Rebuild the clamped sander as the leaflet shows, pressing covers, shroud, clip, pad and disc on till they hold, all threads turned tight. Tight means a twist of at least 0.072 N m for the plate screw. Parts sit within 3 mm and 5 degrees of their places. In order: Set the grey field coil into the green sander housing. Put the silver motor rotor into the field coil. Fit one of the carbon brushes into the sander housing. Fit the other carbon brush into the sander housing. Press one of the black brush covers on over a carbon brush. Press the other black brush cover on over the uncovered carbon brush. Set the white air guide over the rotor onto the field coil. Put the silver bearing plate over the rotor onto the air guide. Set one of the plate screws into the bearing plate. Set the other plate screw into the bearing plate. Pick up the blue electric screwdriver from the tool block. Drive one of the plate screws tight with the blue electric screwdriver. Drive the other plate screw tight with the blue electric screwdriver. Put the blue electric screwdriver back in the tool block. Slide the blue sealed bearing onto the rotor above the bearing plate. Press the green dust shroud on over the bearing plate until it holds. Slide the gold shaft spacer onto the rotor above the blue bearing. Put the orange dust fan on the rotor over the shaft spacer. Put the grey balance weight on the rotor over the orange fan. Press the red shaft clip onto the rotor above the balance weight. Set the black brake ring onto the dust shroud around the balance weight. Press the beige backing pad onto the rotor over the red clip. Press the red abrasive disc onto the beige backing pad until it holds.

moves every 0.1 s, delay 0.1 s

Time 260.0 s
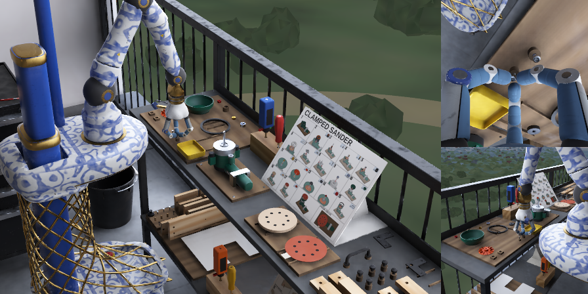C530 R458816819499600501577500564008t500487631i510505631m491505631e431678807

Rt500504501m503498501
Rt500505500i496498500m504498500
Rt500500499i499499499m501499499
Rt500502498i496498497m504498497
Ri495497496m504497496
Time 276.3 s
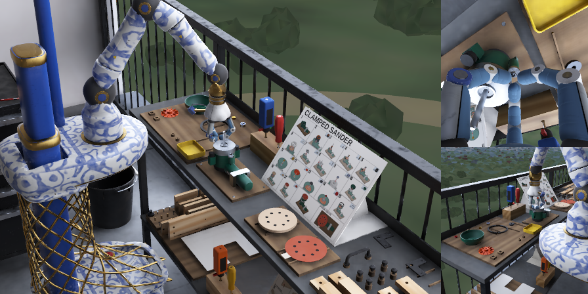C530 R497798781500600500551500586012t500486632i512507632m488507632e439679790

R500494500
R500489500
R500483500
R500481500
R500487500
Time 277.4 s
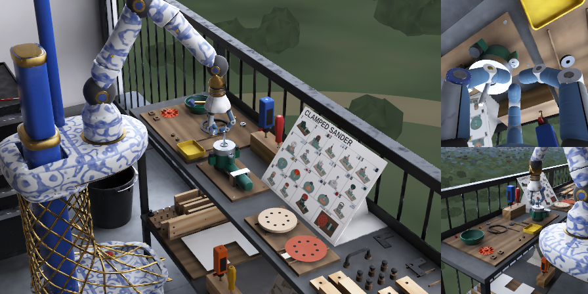C530 R497790781500600500551500586016t500484634i514508634m486508634e435676790

Rt500447512i546527512m454527512
Rt500450502i541524503m459524503
Ri528516497m472516497
Rt500486497
hold
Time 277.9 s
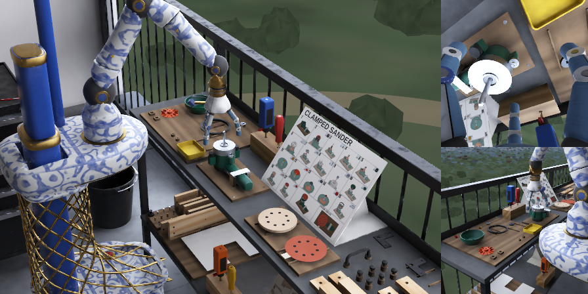C530 R497790781500600500551500586141t500420647i567539648m433539648e435676789

hold
hold
R500483500t500511500i496498500m505497500
R502465500t500513500i491495500m510494500
R505453502500499500500t500512500i490495500m510494500
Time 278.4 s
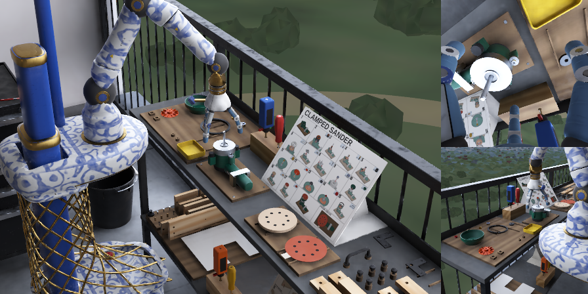C530 R497786781500600500551500586139t500424647i568539647m433539647e434675789

R510451504500497500500t500507499i491495499m509495499
R521455508500494501500t500505500i491495500m509495500
R532462511500491501500t500504500i491494500m510495500
R542472516500490500500t500505500i490494500m510494500
R546479520500491500500t500507500i491494500m510494500
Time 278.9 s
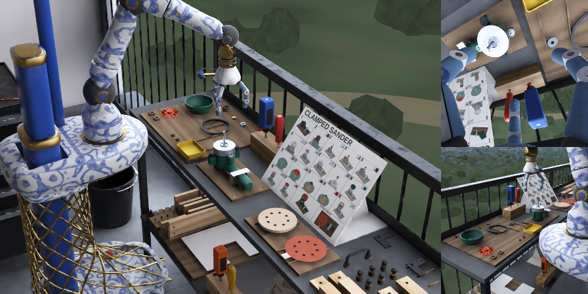C530 R507763785500600500542500591108t500436647i553531647m448530647e430673788

R548484522500493500500t500508500i490495500m510494500
R549487522500494500500t500508500i490494500m510494500
R549492523501494499500t500508500i491495500m504498500
R547497523501494499500t500508500i496498500m504497500
R537507517500496499500t500508500i497498500
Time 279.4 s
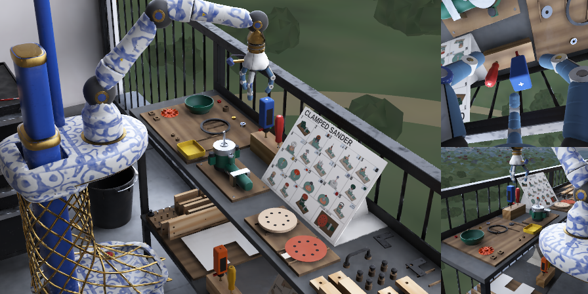C530 R532756796499600500531500595080t500448647i539523647m460523647e449686793

R524515511500497499500t500504500
R511512506t500505500
Rt500502499i496498499m504498499
Rt500506499i492496498m508496498
Rt500501500i499500500m501500500
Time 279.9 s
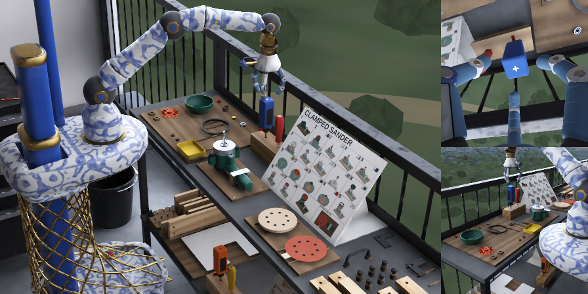C530 R541760800500600500527500596069t500456646i536521646m464520646e460697795

R501502500i503502501m498502501
R501511501501501499500t500499501
R501523502502501499500
R501534502i501500500
R501540501m499500500e503506507
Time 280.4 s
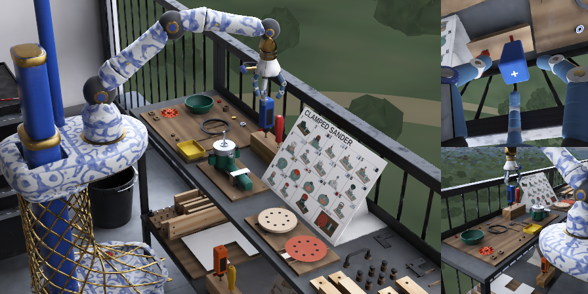C530 R541766801501600502528498596070t500457647i537522647m464521647e460697795

R501541501
R500538501
R500529500500500499500
R500520500
R500514500
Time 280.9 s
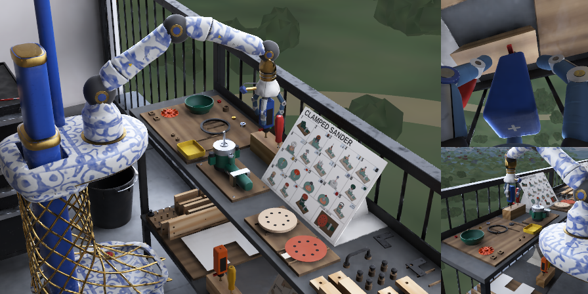C530 R541785801501600502528498596070t500457647i537521647m463521647e463701797

R500512500
hold
R500502500
R500500500
hold
Rt500503500i497499500m503498500
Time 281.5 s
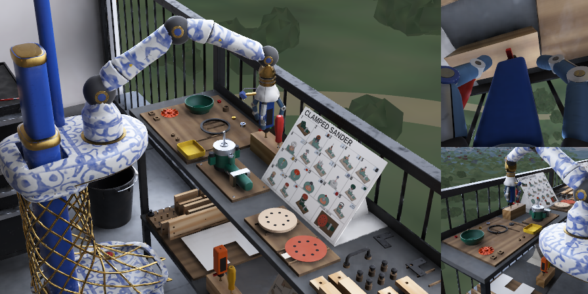C530 R541789801501600502528498596070t500457647i537521647m463521647e463702797

Rt500509500i492496500m508496500
Rt500512500i489494500m511494500
Rt500512500i489494500m511494500
Rt500511496i486492495m514492495
Rt500524489i471483483m529483483
Rt500531483i465479475m536479474
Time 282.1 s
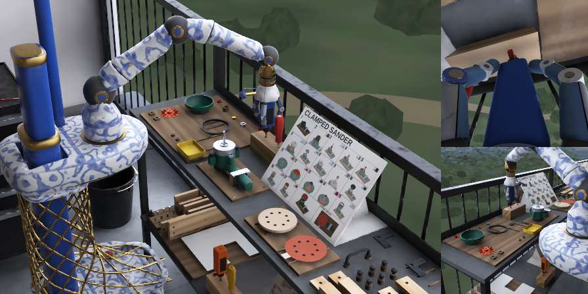C530 R541789801501600502528498596045t500469647i525515647m474515647e463702797

Rt500534481i463478471m538477470
Rt500538477i459475465m542475464
Rt500539476i458475463m542474462
Ri458474463m542473462
R500496500
R500489500
R499479500
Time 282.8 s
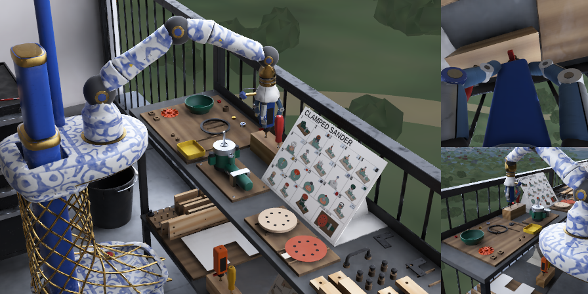C530 R541789801501600502528498596041t500471645i523515645m477515645e463702797

R499471500
R499465500
R499463499
R497464498
R485470493
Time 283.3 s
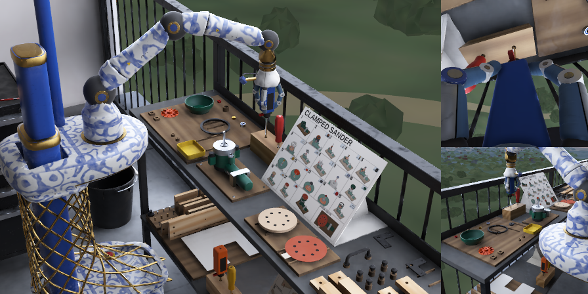C530 R541773801502600502528498596041t500471645i523515645m477515645e460698796

R472475487
R459481482500500501500
R453487479
R450490477
R449490476i459473463m542472462
